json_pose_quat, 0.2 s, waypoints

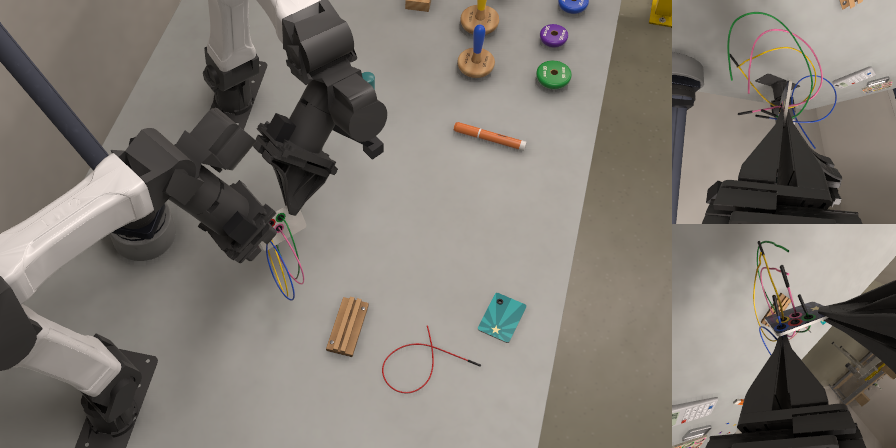R 230 -72 185, 50 14 -85, 55 71 44, 1. L 266 -22 181, -37 -63 -68, 65 -70 29, 2. Camera 544 -771 1278, -16 55 -82, 97 23 -4
{"right": {"position": [0.230, -0.072, 0.185], "rotation": [0.217, 0.342, 0.900, 0.162], "gripper": 0.001}, "left": {"position": [0.266, -0.022, 0.181], "rotation": [0.263, 0.872, 0.284, -0.299], "gripper": 0.002}}

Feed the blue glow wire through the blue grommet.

{"right": {"rotation": [0.213, 0.340, 0.902, 0.162], "gripper": 0.018}, "left": {"position": [0.266, -0.022, 0.180], "rotation": [0.264, 0.870, 0.289, -0.301], "gripper": 0.000}}
